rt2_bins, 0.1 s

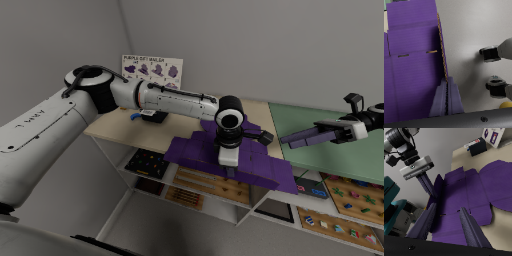R 535 -232 986, -25 86 -44, 85 -2 -53, 55. L 413 -52 906, 3 -21 -98, -100 2 -3, 2. Base. Head 15 42. Camera 151 21 1329, 72 19 -67, 26 -97 0

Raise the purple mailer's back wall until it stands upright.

0 128 128 128 128 128 128 146 129 128 124 129 118 128 255 128 128 128 128 128
